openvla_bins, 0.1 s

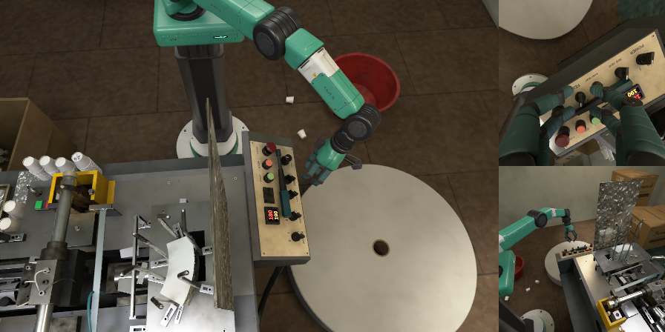R 190 21 990, -35 52 78, -35 70 -62, 24, tips 18 -20 146, 18 20 147, -18 19 146, -18 -19 146. Camera 1832, 1 -42 -91

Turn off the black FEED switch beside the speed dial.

123 132 137 128 128 128 48 128 128 128 128 128 128 128 128 128 128 128 128
